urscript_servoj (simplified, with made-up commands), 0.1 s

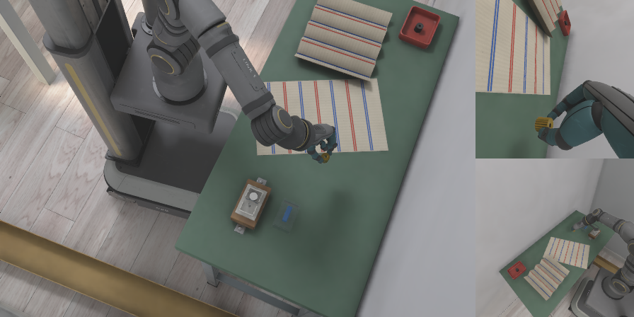R joints 13 5 -25 107 -128 -56 52, 468 -172 99, 39 -27 -88, 57 82 0, 6, tips 13 25 104, 13 51 105, 6 37 54. Torso joints 354. Base. Camera 380 -620 1150, -9 34 -94, 96 27 1
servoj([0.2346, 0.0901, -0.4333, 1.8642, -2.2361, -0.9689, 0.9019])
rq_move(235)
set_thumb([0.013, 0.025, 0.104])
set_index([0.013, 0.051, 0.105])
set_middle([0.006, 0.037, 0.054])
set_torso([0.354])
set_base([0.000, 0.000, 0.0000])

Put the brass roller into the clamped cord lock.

servoj([0.3259, 0.0489, -0.5164, 1.9075, -2.2559, -1.0376, 0.8436])
rq_move(255)
set_thumb([0.014, 0.039, 0.100])
set_index([0.015, 0.038, 0.101])
